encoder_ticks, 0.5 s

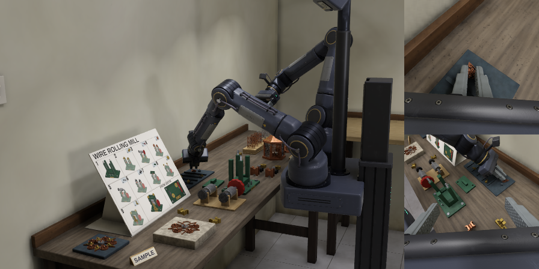R joints 29 -9 0 124 42 59 75, 364 -233 277, 45 65 -61, 78 -62 -9, 110. L joints -17 69 -1 75 57 18 79, 617 -119 38, 34 -64 -69, -88 -47 0, 12. Torso joints 514. Camera -203 1873 670, 35 -91 -22, -93 -36 -2
2379,1950,2042,3461,2529,2715,2907,110,1853,2831,2037,2898,2695,2256,2952,12,514

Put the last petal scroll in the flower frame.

2379,1950,2042,3461,2529,2715,2906,110,1849,2853,2036,2874,2695,2254,2956,12,514
